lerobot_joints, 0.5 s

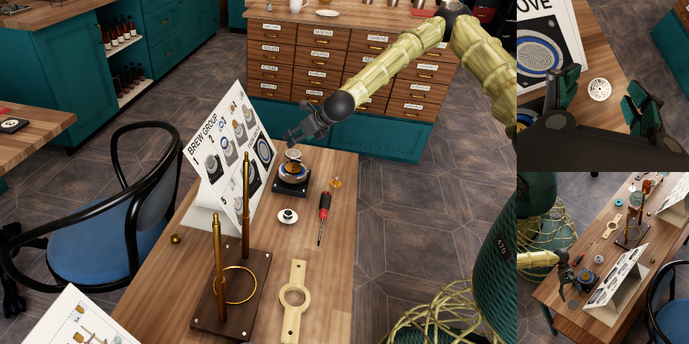R joints 142 72 24 130 51 75 105, 629 -494 91, 46 -42 -78, -68 -73 -1, 78. Torso joints 499. Camera 613 496 718, 12 -77 -63, -98 -17 3
{"j1.pos": 141.7, "j2.pos": 72.3, "j3.pos": 24.0, "j4.pos": 130.2, "j5.pos": 50.6, "j6.pos": 75.2, "j7.pos": 105.4, "grip.pos": 69, "t1.pos": 498.7}

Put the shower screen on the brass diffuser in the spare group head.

{"j1.pos": 140.0, "j2.pos": 74.1, "j3.pos": 21.8, "j4.pos": 130.7, "j5.pos": 41.1, "j6.pos": 72.5, "j7.pos": 105.1, "grip.pos": 69, "t1.pos": 498.7}
